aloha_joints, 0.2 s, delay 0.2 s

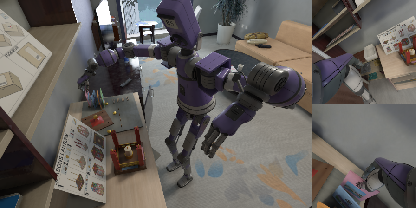R joints 92 63 -91 58 85 -41 12, 571 -522 171, 1 0 -100, 97 -23 1, 0, tips 15 41 124, 21 56 125, 3 55 125, -10 40 66. L joints 86 107 -39 103 103 -86 2, 300 500 464, 0 0 -100, -100 0 0, 96, tips 15 12 123, 21 -106 124, 4 -106 125, -13 -107 122. Torso joints 519. Base. Camera 626 695 893, -37 -68 -63, -86 51 -4
[1.503, 1.874, -0.683, 1.800, 1.801, -1.495, 0.031, 1.00, 0.015, 0.012, 0.123, 0.021, -0.106, 0.124, 0.004, -0.106, 0.125, -0.013, -0.107, 0.122, 1.604, 1.104, -1.595, 1.014, 1.475, -0.723, 0.202, 0.00, 0.015, 0.041, 0.124, 0.021, 0.056, 0.125, 0.003, 0.055, 0.125, -0.010, 0.040, 0.066, 0.519, 0.000, 0.000, 0.000]

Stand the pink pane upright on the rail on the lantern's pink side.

[1.503, 1.875, -0.685, 1.800, 1.801, -1.495, 0.031, 1.00, 0.015, 0.012, 0.123, 0.021, -0.106, 0.124, 0.004, -0.106, 0.125, -0.013, -0.107, 0.122, 1.625, 1.114, -1.585, 1.031, 1.466, -0.755, 0.206, 0.00, 0.015, 0.048, 0.121, 0.020, 0.052, 0.123, 0.004, 0.052, 0.124, -0.010, 0.040, 0.066, 0.519, 0.000, 0.000, 0.000]
